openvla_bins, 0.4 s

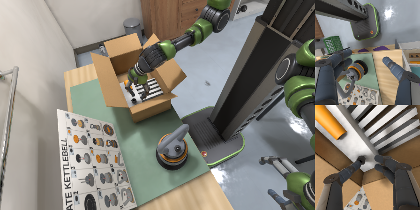R -99 -51 772, -9 67 74, 99 16 -3, 30, tips 0 -24 145, 12 24 147, -12 23 146. L 333 215 452, 2 14 99, 8 99 -15, 70, tips 0 44 145, 12 -43 147, -12 -43 147. Base. Camera 776, -5 -55 -83

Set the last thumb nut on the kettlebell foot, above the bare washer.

120 130 126 125 150 147 62 128 128 128 128 128 128 128 128 128 128 128 128 128 128 128 142 128 128 128 128 128 128 128 128 128 128 128 128
